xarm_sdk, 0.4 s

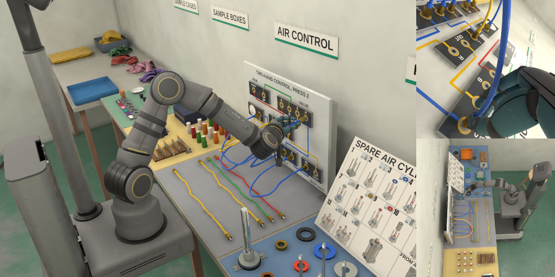R 620 30 271, 99 0 -11, 0 100 0, 13, tips 13 27 105, 18 52 105, 4 51 105. Base. Camera -82 -921 881, 34 81 -48, 89 -44 -12
arm.set_servo_cartesian([619.7, 30.1, 271.0, 178.8, 83.9, 178.8])
arm.set_gripper_position(133)
arm.move_thumb(13.0, 26.7, 104.5)
arm.move_index(18.0, 52.4, 105.1)
arm.move_middle(3.9, 51.4, 105.5)
base.move(0.0, 0.0, 0.0)

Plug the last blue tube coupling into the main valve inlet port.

arm.set_servo_cartesian([620.7, 29.8, 271.7, 178.9, 83.9, 178.9])
arm.set_gripper_position(4)
arm.move_thumb(13.0, 33.0, 103.5)
arm.move_index(17.6, 47.3, 104.7)
arm.move_middle(3.4, 47.0, 105.0)
base.move(0.1, 0.0, 0.0)
